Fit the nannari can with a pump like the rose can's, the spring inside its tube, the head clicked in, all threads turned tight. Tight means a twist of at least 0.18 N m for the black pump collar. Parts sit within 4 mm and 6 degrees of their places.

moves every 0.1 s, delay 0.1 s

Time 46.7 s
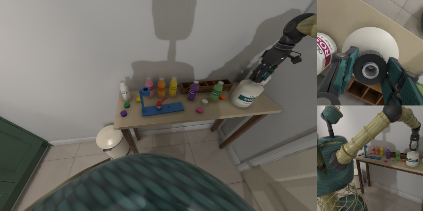C549 R642584376501600501406501466049e637496259

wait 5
R500500500500500500513
hold
hold
hold
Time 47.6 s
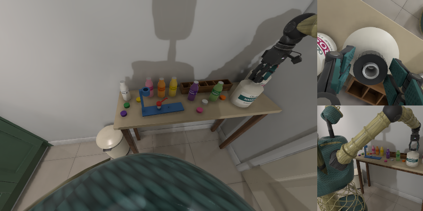C549 R642584376501600501406501466063e637496259

hold
R499500500499493501500
R499502499499482501500
R500503500500468501500e513513497
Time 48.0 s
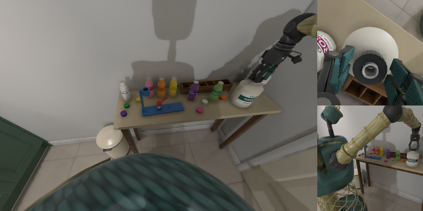C549 R642584376500600500409500458063e638496260

R500501500500455500500e517518496
R501500499500448500500
R499500500501446501500e516518496
R499500500501446501500
